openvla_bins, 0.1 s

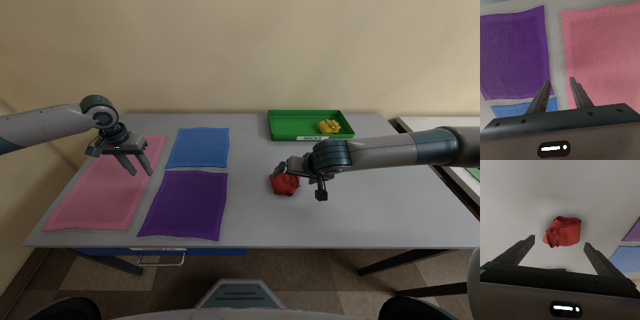R 200 66 654, -5 29 96, -98 -17 0, 128. L -368 44 651, 0 66 75, -100 0 -1, 50. Base. Head 0 49. Camera 1422, 0 -66 -75

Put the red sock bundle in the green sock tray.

125 129 127 130 133 127 255 128 128 128 128 128 128 99 128 128 128 128 128
